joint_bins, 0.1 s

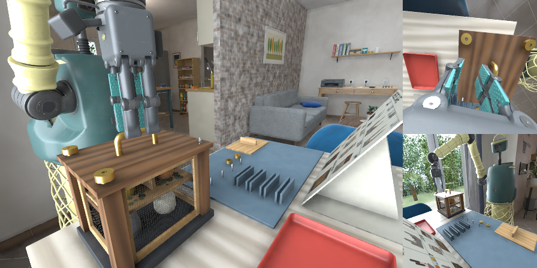R joints 156 2 -11 98 3 -58 100, 731 -343 263, 0 0 -100, -92 39 0, 36. Torso joints 490. Base. Camera 970 -546 328, -49 82 -29, 86 50 -3

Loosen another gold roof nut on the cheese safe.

125 128 120 125 133 127 146 82 128 128 128 128
